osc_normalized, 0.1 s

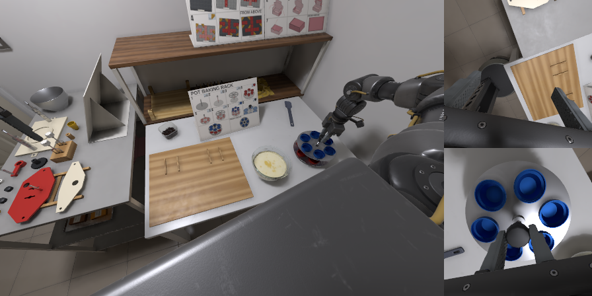R 342 -724 902, -1 0 -100, -78 62 1, 34. L 461 300 1242, 0 0 -100, 72 -69 0, 110. Base. Head -26 54. Camera 117 -33 1508, 53 -25 -81, -43 -90 0

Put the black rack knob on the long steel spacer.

[0.000, 0.000, 0.000, 0.000, 0.000, 0.000, 1.00, 0.000, 0.000, 0.000, 0.000, 0.000, 0.000, -1.00, 0.000, 0.000, 0.000, 0.000, 0.000]
